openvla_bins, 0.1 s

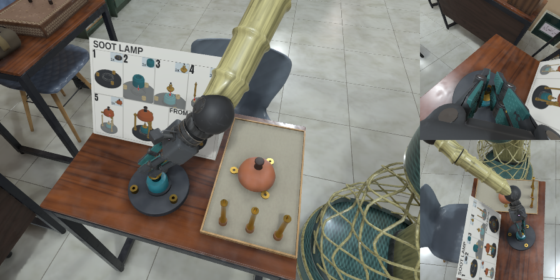R -150 66 660, -68 52 51, -13 -77 62, 12. Camera 671, -1 -63 -78

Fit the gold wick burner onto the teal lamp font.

128 130 130 128 128 128 0
